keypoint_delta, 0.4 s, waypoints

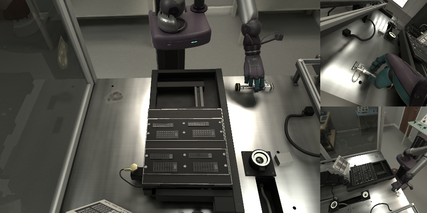R 362 827 768, 15 99 -1, -5 0 -100, 23, tips 15 29 124, 23 67 125, 6 68 125, -10 40 65, -21 39 59. Base. Camera 1706, -4 78 63, 100 6 0

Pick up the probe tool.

R500505500501500505500500496t500497501i500501500m500500501r500500501l500500501 B500500500
